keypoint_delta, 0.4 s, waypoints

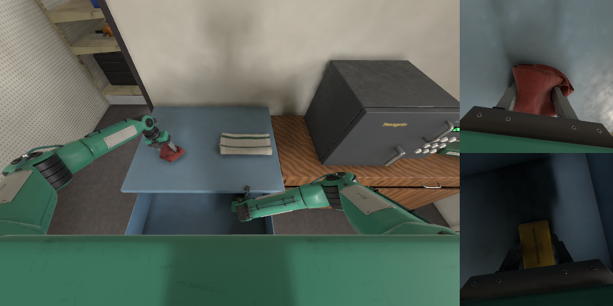R 66 920 313, 0 90 44, 100 0 -2, 51. L -327 727 538, 28 96 -1, 96 -28 1, 60. Base. Head 0 54. Camera 1570, 0 81 58, 100 0 0

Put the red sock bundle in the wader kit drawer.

R500500500505500500495500501 L500504502481505498522494499 B500500500
